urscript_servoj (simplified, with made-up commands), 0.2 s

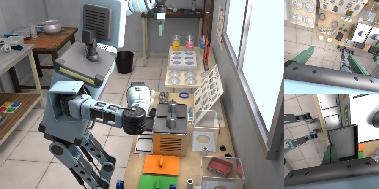R joints 114 26 -94 127 89 -88 10, 335 -66 211, -1 -1 -100, 100 2 -1, 2. L joints 10 134 30 78 132 -107 12, 419 442 566, 0 0 -100, 0 -100 0, 110. Torso joints 439. Base. Camera 545 -1314 1109, -13 86 -50, 99 13 -3
right: servoj([1.9848, 0.4536, -1.6332, 2.2185, 1.5552, -1.5279, 0.1741])
right: rq_move(251)
left: servoj([0.1744, 2.3438, 0.5298, 1.3656, 2.2956, -1.8703, 0.2121])
left: rq_move(0)
set_torso([0.439])
set_base([0.000, 0.000, 0.0000])

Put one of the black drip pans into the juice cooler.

right: servoj([1.9435, 0.3272, -1.6579, 2.1827, 1.5041, -1.5136, 0.2771])
right: rq_move(255)
left: servoj([0.1748, 2.3446, 0.5305, 1.3661, 2.2966, -1.8701, 0.2134])
